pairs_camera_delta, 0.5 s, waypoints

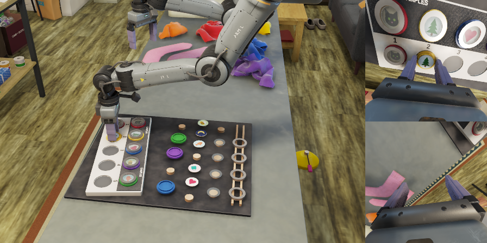R -151 -308 1580, 1 83 56, -69 41 -60, 94. L -238 38 1412, 1 83 56, 0 56 -83, 47. Base. Camera 859, -1 -83 -56

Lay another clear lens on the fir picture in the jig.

L: position x=+2 y=-7 z=-5 rotation rx=+0.0 ry=+0.8 rz=+0.6 | base forward=+0 left=+0 turn_left=+0.0
